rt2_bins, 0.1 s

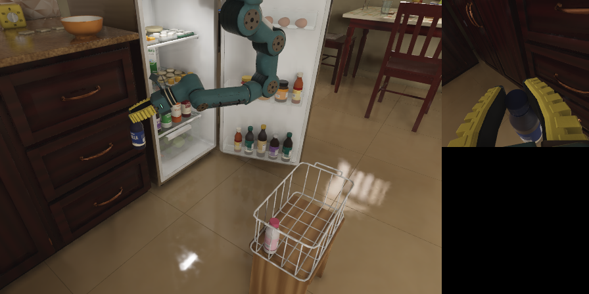R 347 160 686, 84 39 -37, 43 -90 1, 25. Base. Camera -95 993 1133, 13 -83 -54, -99 -16 1

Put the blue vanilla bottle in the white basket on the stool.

0 115 146 128 128 128 137 250 128 128 128
